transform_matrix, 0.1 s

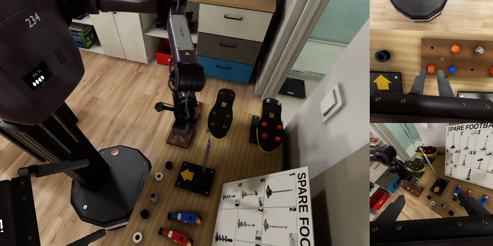R 370 -241 334, 53 64 -56, 56 -76 -33, 110. L 453 93 55, 0 0 -100, 10 100 0, 24. Base. Camera 551 -282 669, -15 57 -81, 97 25 0
right matrix: 0.631 0.564 0.532 0.370 0.142 -0.759 0.635 -0.241 0.762 -0.325 -0.559 0.334; gripper: 0.110
left matrix: -0.995 0.099 0.003 0.453 0.099 0.995 0.002 0.093 -0.003 0.003 -1.000 0.055; gripper: 0.024
base: 0.000 0.000 0.000

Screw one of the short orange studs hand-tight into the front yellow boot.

right matrix: 0.631 0.564 0.532 0.370 0.143 -0.759 0.635 -0.241 0.762 -0.325 -0.560 0.334
left matrix: -0.999 0.051 -0.003 0.453 0.051 0.999 -0.001 0.093 0.003 -0.001 -1.000 0.053
